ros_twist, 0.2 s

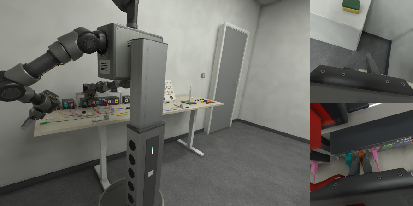R 711 -4 51, 62 -12 -77, -18 -98 0, 12. L 359 514 53, 6 63 -78, 100 -9 0, 29. Base. Camera -709 565 429, 67 -70 -23, -71 -70 6

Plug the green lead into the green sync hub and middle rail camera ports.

right_twist: {linear: {x: 0.000, y: 0.003, z: -0.002}, angular: {x: -0.03, y: 0.02, z: 0.00}}
right_gripper: {position: 0.026}
left_twist: {linear: {x: 0.000, y: 0.000, z: 0.000}, angular: {x: 0.00, y: 0.00, z: 0.00}}
left_gripper: {position: 0.029}
cmd_vel: {linear: {x: -0.002, y: 0.000}, angular: {z: 0.00}}
